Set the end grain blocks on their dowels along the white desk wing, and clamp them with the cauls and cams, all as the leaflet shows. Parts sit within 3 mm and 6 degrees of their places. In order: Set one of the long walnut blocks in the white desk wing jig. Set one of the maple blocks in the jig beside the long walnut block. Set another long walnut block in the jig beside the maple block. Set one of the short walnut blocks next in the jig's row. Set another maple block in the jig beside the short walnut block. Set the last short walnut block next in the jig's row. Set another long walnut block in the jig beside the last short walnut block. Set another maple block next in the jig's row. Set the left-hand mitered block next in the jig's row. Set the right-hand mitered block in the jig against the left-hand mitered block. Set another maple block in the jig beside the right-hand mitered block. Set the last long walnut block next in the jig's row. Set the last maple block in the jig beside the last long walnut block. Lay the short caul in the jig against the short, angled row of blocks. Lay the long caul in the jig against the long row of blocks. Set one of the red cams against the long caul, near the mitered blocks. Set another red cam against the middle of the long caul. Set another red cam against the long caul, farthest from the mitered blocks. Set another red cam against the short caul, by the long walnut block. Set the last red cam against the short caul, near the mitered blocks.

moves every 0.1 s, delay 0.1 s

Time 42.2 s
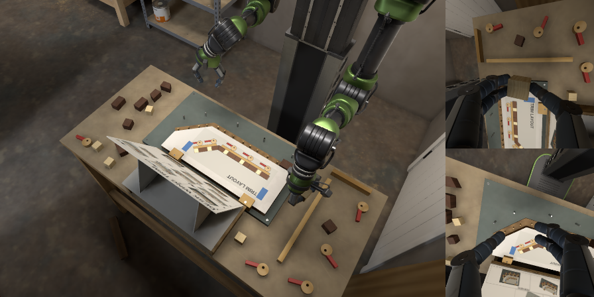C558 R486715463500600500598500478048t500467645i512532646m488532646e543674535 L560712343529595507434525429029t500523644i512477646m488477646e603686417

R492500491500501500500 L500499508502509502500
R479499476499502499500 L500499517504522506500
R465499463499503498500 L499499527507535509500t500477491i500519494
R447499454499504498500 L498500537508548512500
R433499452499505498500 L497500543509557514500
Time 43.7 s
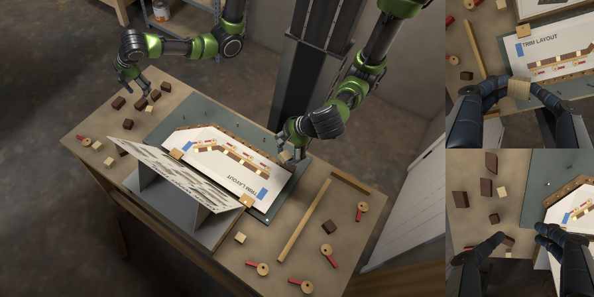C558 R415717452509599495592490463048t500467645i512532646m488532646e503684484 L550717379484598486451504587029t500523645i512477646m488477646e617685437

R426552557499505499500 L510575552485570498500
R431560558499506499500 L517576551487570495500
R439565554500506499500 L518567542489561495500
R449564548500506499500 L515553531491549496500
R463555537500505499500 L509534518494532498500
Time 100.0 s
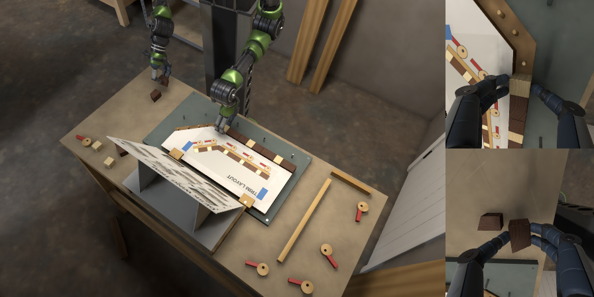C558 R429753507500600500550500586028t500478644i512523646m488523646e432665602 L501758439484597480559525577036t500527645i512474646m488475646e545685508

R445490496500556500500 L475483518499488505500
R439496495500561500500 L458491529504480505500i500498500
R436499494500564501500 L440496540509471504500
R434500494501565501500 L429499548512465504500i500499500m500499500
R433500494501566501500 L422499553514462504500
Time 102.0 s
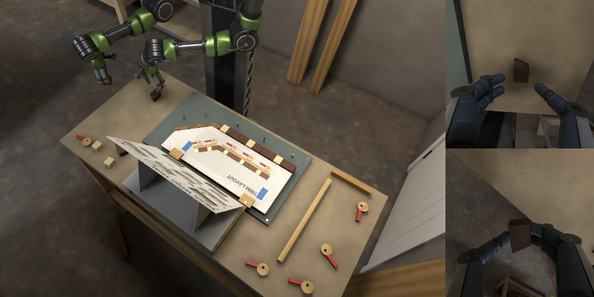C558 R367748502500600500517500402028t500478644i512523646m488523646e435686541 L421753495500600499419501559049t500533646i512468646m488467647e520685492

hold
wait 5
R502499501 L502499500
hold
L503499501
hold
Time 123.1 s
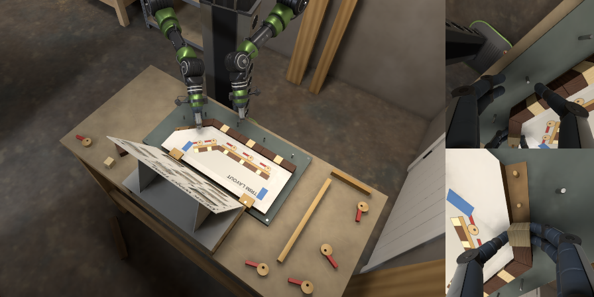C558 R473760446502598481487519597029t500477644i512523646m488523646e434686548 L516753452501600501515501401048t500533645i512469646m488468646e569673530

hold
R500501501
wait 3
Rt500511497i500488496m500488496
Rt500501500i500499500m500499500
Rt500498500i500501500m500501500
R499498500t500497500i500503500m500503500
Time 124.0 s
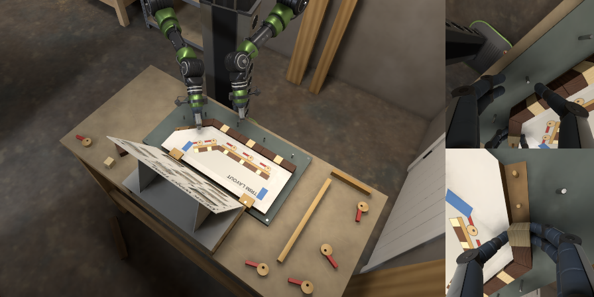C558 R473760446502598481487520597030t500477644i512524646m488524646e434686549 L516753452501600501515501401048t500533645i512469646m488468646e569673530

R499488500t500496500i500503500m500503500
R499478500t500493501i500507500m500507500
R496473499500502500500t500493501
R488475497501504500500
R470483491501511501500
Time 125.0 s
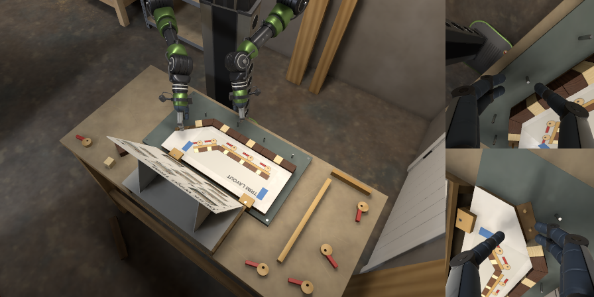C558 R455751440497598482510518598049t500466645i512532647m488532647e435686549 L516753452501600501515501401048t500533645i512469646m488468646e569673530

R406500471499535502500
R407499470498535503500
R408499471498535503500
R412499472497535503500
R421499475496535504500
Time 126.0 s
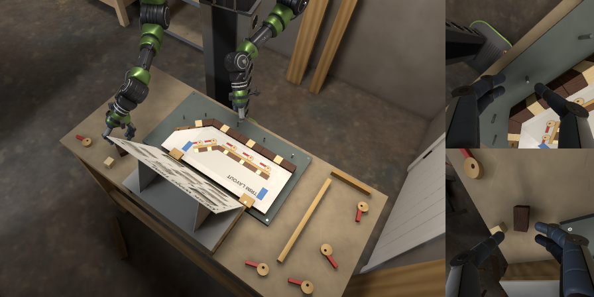C558 R395751420479597487580524555049t500466645i512533647m488532647e433684521 L516753452501600501515501401048t500533645i512469646m488468646e569673530

R495499499499505501500
hold
hold
hold
hold
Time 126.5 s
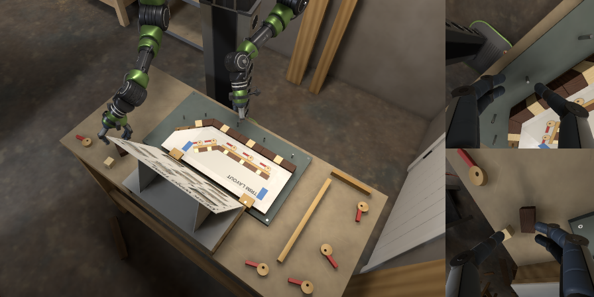C558 R392751420477597487584526548049t500466645i512533647m488532647e433683519 L516753452501600501515501401048t500533645i512469646m488468646e569673530

R500502502
R500507502499501500500
R499517503
R499528502
R499536502500501500500
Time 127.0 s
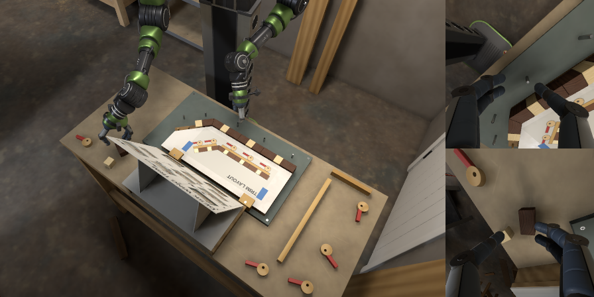C558 R392754420477596487584526548049t500466645i512533647m488532647e433683518 L516753452501600501515501401048t500533645i512469646m488468646e569673530

R500539501
R500531501
R501522502t500504500i500496500m500496500
R500511501t500511500i500488500m500488500
R500506502t500512500
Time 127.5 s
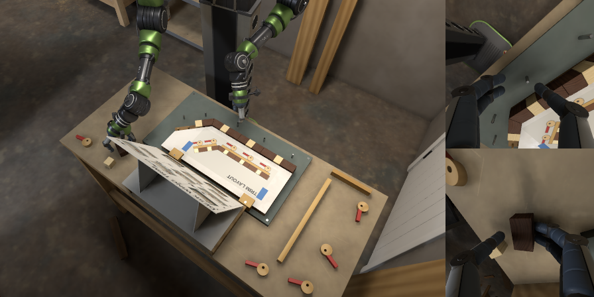C558 R392766420477596487584526547046t500468645i512531647m488531647e432682513 L516753452501600501515501401048t500533645i512469646m488468646e569673530

Rt500504499i500497499m500497499
Rt500512496i500491497m500490497
Rt500523491i500483494m500482494
Rt500528487i500478492m500478492
Rt500527488i500478492m500478492
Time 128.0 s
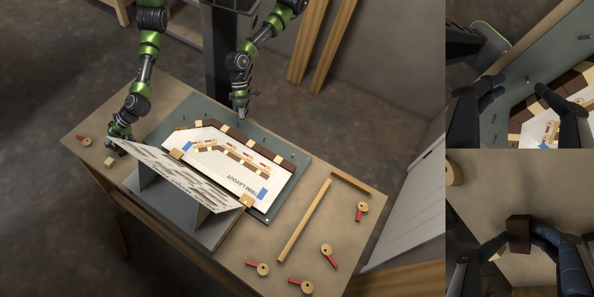C558 R392767420477596487584526547030t500477644i512524646m488523646e432681513 L516753452501600501515501401048t500533645i512469646m488468646e569673530

R500499501i500477492m500477492
R500496501i500476492
R500489501
R501475501t500525490m500476491
R503462502500499500500
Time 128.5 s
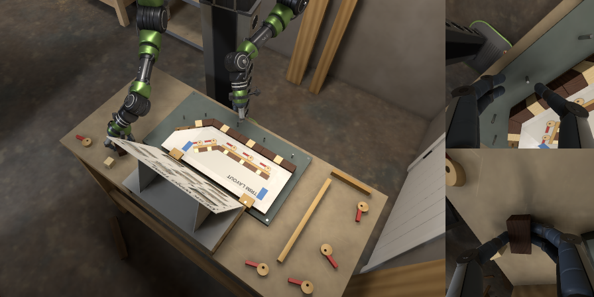C558 R392766420477596487584526547029t500478643i512524646m488524646e432682513 L516753452501600501515501401048t500533645i512469646m488468646e569673530

R514456506500494499500
R528459511501488499500
R549471519502478498500
R567483525503470498500
R581492530502465498500
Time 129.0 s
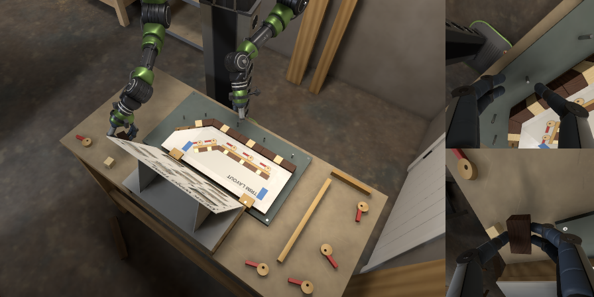C558 R401752423480597485577525558029t500478643i512524646m488524646e434684524 L516753452501600501515501401048t500533645i512469646m488468646e569673530

R587497533502462498500
R590499534501460498500
R590500534500459498500
R588500533499459498500
R583500531498459498500
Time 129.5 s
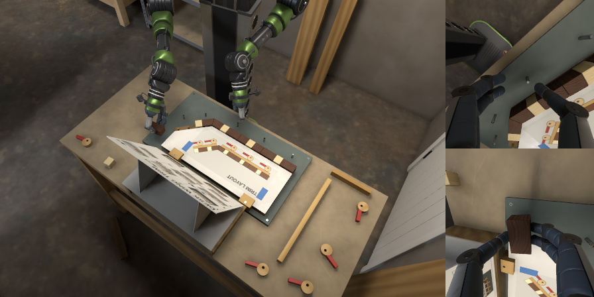C558 R435751435490598480539522589029t500478643i512524646m488524646e436686544 L516753452501600501515501401048t500533645i512469646m488468646e569673530

R573500528497459499500
R560500523496460499500
R542500516497468499500
R524500509497479499500
R512500504
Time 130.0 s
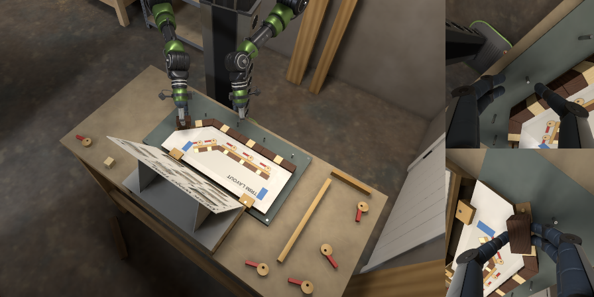C558 R459751444502597475492525596029t500478643i512524646m488524646e433685556 L516753452501600501515501401048t500533645i512469646m488468646e569673530

hold
R502500501500498499500
Rt500524490i500475490
hold
hold
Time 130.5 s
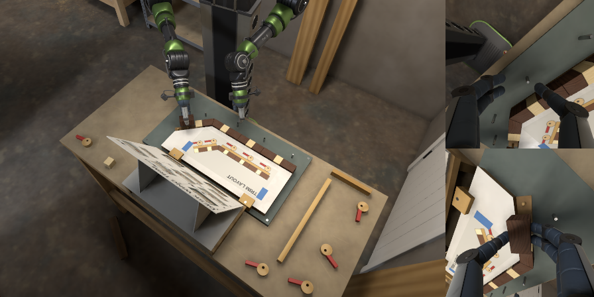C558 R461751444504596474486526595029t500478643i512524646m488524646e432685557 L516753452501600501515501401048t500533645i512469646m488468646e569673530

hold
R500501500503500501500
R500503499505499502500
R501504499507499503500
R501505499508499503500
R501507499
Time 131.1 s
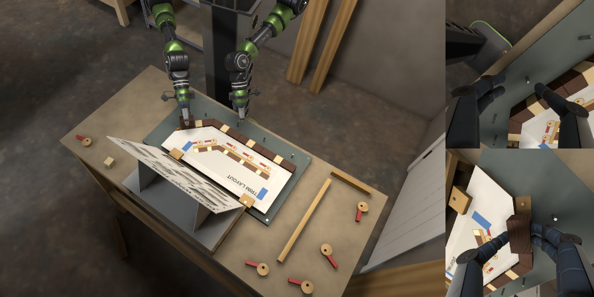C558 R461752444503597478485522596029t500478643i512524646m488524646e433686555 L516753452501600501515501401048t500533645i512469646m488468646e569673530

R501510500
R502513500
R502512500
R502510499
R502508499
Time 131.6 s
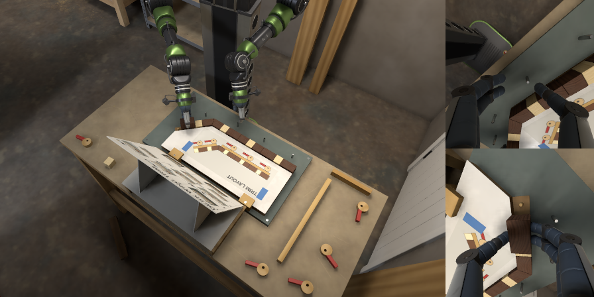C558 R462755444501599483484517597029t500478643i512524646m488524646e434686551 L516753452501600501515501401048t500533645i512469646m488468646e569673530

R501506499
R501506500
R500506500t500523491m500475490
R500506500
R499506500
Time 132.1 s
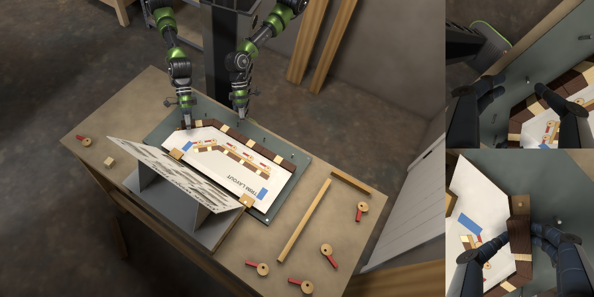C558 R462758444501599483484517597029t500478643i512524646m488524646e434686550 L516753452501600501515501401048t500533645i512469646m488468646e569673530

R499505500
hold
hold
hold
R500501500t500512496i500487496m500487496
Rt500501500i500500501m500500501
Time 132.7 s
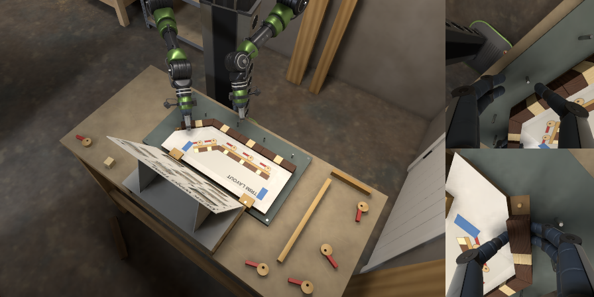C558 R462760444501599483484517597029t500478643i512524646m488524646e434686550 L516753452501600501515501401048t500533645i512469646m488468646e569673530

R500500500t500499500i500501500m500501500
R500497500t500497500i500502500m500502500
R500488500t500496500i500503499m500503499
R499478500t500492501i500506500m500506500
R495475498501501500500i500506500m500506500
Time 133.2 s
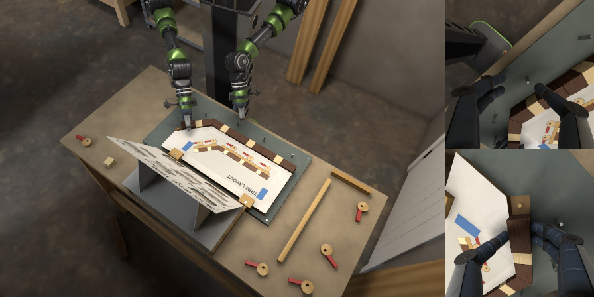C558 R462759444501599483484517597035t500475643i512527647m488527647e434686550 L516753452501600501515501401048t500533645i512469646m488468646e569673530

R488477495501503499500t500494502
R474485485502509496500
R458491475504516492500t500498501
R443496464505522490500
R431498458505525489500t500499500
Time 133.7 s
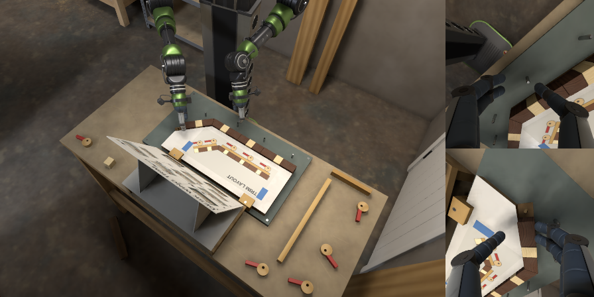C558 R456752440504599485492516598048t500467645i512533647m488532647e435686549 L516753452501600501515501401048t500533645i512469646m488468646e569673530

R423499454505525491500
R418499453504524494500
R415499452504521497500
R413499453505519499500
R411499454505517501500
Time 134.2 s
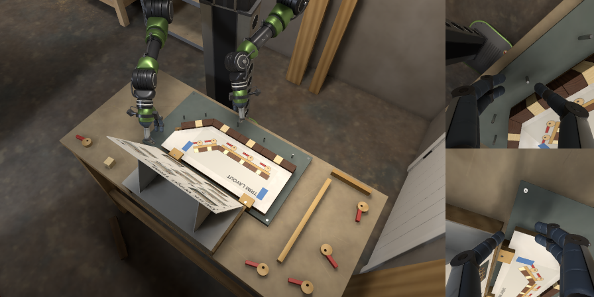C558 R428752423511599489524508597049t500466645i512533647m488533647e435686531 L516753452501600501515501401048t500533645i512469646m488468646e569673530

R411500455506515504500
R415501461507512507500
R423501467507510509500
R440501476506508508500
R458500484505507506500
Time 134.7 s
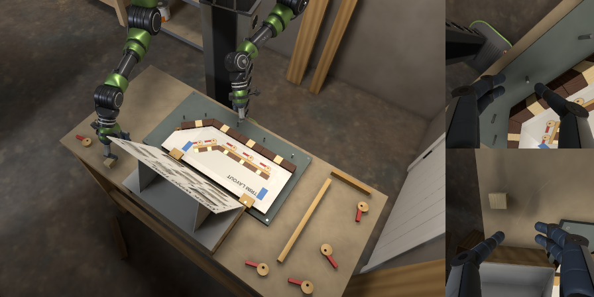C558 R395752406506600495542502591049t500466645i512533647m488533647e425678506 L516753452501600501515501401048t500533645i512469646m488468646e569673530

R475500490503506504500
R486500495502505502500
hold
R497500499
hold
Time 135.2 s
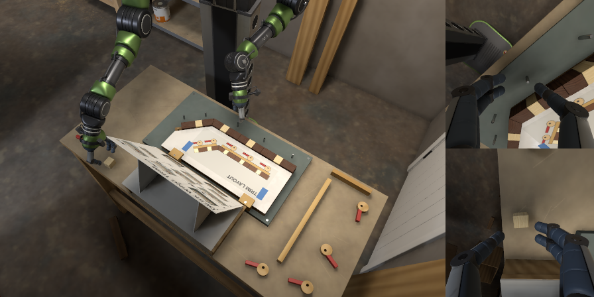C558 R384753402501600500549500587049t500466645i512533647m488533647e420672495 L516753452501600501515501401048t500533645i512469646m488468646e569673530

R499499500
hold
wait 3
R501499502
hold
hold
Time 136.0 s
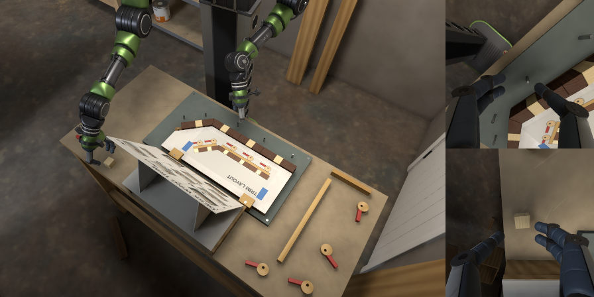C558 R383753402501600500550500587049t500466645i512533647m488533647e419672495 L516753452501600501515501401048t500533645i512469646m488468646e569673530

hold
R501501503 L498499496500497500500t500496500i500504500m500504500
R501505504500501501500 L495499488500492500500t500495500
R501513506 L489500469499481500500i500504500m500504500
R500522506 L486500449499470500500t500495500i500504500m500505500
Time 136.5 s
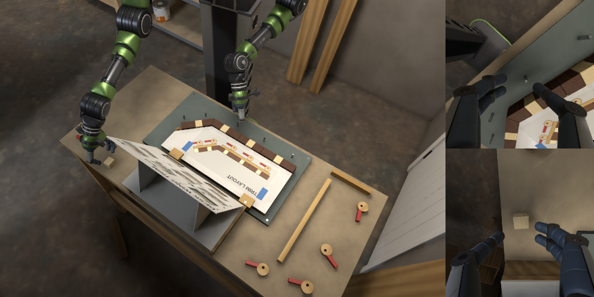C558 R384754402500600500550500587049t500466645i512533647m488533647e420672495 L515753450501600501519501402041t500530645i512472646m488471646e568673529

R500528504 L493500431499460500500t500496500i500504500
R500531502 L509499421499454499500t500493498i500505499m500505499
R500525501 L535499427500450499500t500499500i500502500m500502500
R500517501t500504500i500496500m500496500 L560498440500448499500t500493498i500505499m500505499
R501509502t500512500i500488500m500488500 L580498459499447499500t500502501i500499501m500499501
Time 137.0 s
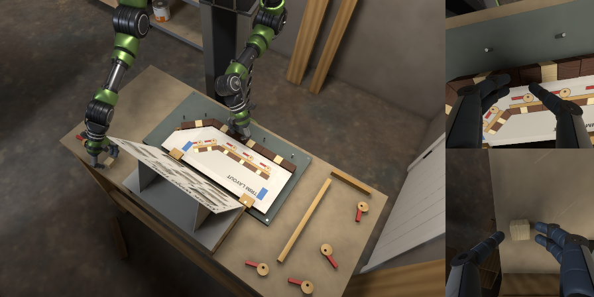C558 R383764403500600500550500586049t500466645i512533647m488533647e419670492 L517753424500600501567501426030t500524645i512476646m488476646e547683514

Rt500512500i500488500m500488500 L592498476499447499500i500499501m500499501
Rt500504499i500497499m500497499 L597499490499447498500
Rt500512496i500490497m500490497 L599499499499447498500
R500495501t500522491i500484494m500484494 L599500506500447498500
R500489501t500528487i500478492m500478492 L599500511500447498500
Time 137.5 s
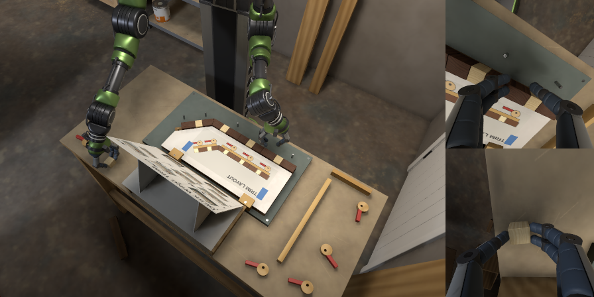C558 R384766404500600500550500586030t500477645i512523646m488523646e418669490 L552753415499600501599501486032t500525645i512476647m488476647e536686504

R500475501i500477492m500477492 L598500514500447498500
R502462502500502500500t500526488 L598499517500447498500
R508455506499509500500i500476491m500476491 L596499520500447499500
R518456510498518500500 L593499521500447499500
R531468517498532499500 L584500521501447499500
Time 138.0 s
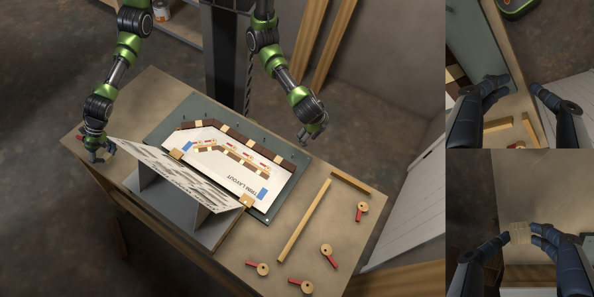C558 R384755404500600499554501584027t500479644i512523646m488523646e420673496 L589753420499600500584501554032t500525645i512476647m488476647e537686490

R542480522497545499500 L573500519501448499500
R550491526496556498500 L556499515501454499500
R554496528495561497500 L540499511501462499500
R555498529494564497500 L523499507501474499500
R555499530495564496500 L512499505
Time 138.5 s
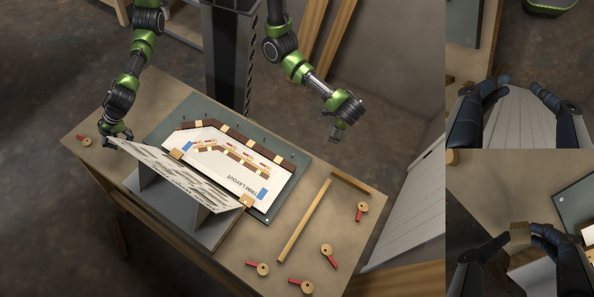C558 R402748412501600495593501537027t500479644i512523646m488523646e430679506 L613753425500600500538500593032t500525645i512476647m488476647e551683475

R555499529495564495500 L504498503500493500500
R554500529496564493500
R550500527496564492500
R544500524497562491500
R534500520498556491500
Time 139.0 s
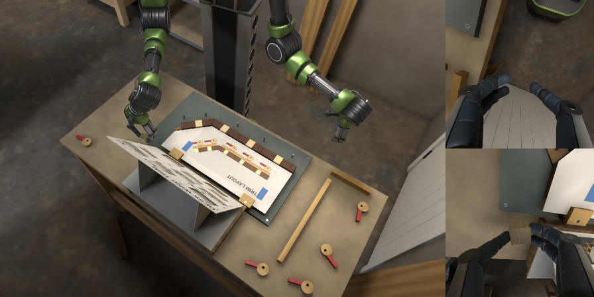C558 R422748422501599485589492456027t500479644i512523646m488523646e436680508 L615753426500600500529500596032t500525645i512476647m488476647e554682473

R524500515499547492500
R514500510499533494500
R507500506500520496500
hold
hold
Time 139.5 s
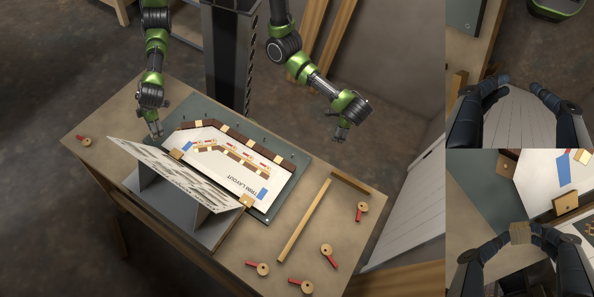C558 R430748426501598482555485418027t500479644i512523646m488523646e437680508 L615753426500600500529500596032t500525645i512476647m488476647e554682473

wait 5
L499499502
hold
Rt500525490
L500499502
hold
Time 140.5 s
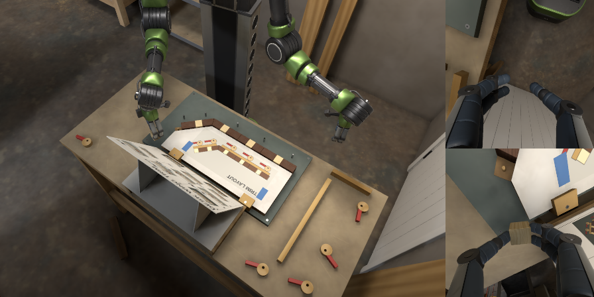C558 R431748426502598483554485417028t500478644i512523646m488523646e437680507 L615753426500600500529500596032t500525645i512476647m488476647e554682473

hold
B499503497
B495511489
B490522478
L502500501 B486534467
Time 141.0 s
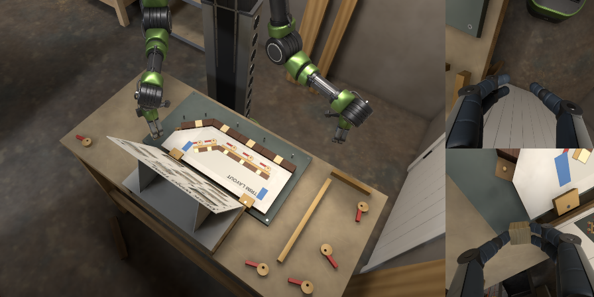C558 R431749428502598483552484416028t500478644i512523646m488523646e439680508 L615752423500600500531500595032t500525645i512476647m488476647e555682472

B483544457
B480552450
B478556446
B478557445
B479555446
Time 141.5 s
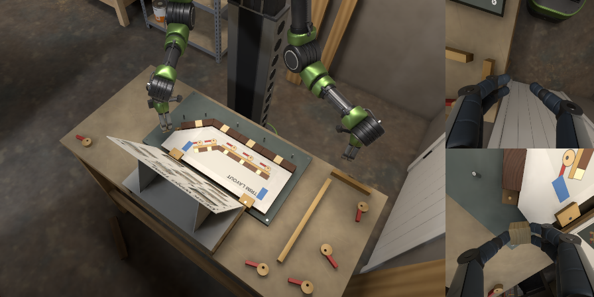C558 R441748437498598483537484409028t500478644i512523646m488523646e460680514 L622753402500600500546500589032t500525645i512476647m488476647e569682461

B480551450
B483543457
B487533466
B491522477
B495511490
